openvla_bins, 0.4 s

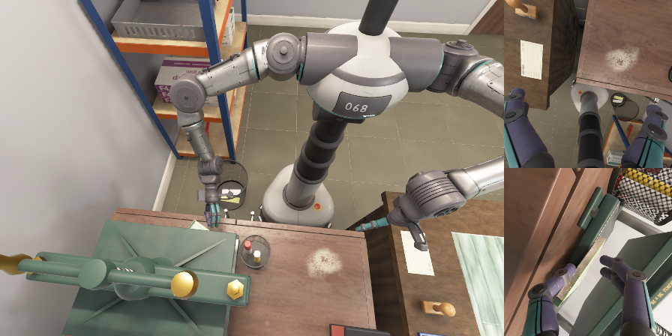R -120 164 690, 3 99 -11, 54 -11 -83, 26, tips 0 -19 96, 8 18 97, -8 18 97. L 306 141 528, 2 57 82, -100 2 2, 83, tips 0 66 85, 8 -65 86, -8 -65 87. Camera 700, -1 -46 -89

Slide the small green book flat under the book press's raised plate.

139 133 124 138 77 148 80 128 128 128 128 128 128 128 128 128 128 128 128 128 128 128 255 128 128 128 128 128 128 128 128 128
